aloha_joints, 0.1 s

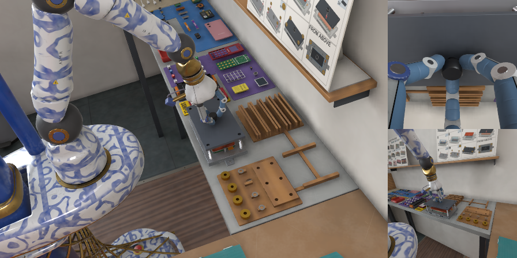R joints 10 14 9 128 -9 28 -47, 455 -21 941, 19 -4 -98, 59 80 9, 20, tips 0 -19 146, 16 9 147, -15 9 146. Torso joints 541. Base. Camera 189 -841 1695, 18 72 -68, 91 -38 -17
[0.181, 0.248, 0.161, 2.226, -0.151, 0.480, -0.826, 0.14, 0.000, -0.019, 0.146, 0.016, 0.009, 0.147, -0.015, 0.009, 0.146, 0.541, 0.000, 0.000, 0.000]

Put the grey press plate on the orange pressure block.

[0.189, 0.259, 0.166, 2.218, -0.140, 0.480, -0.837, 0.04, 0.000, -0.003, 0.139, -0.003, -0.005, 0.135, 0.002, -0.001, 0.136, 0.541, 0.000, 0.000, 0.000]
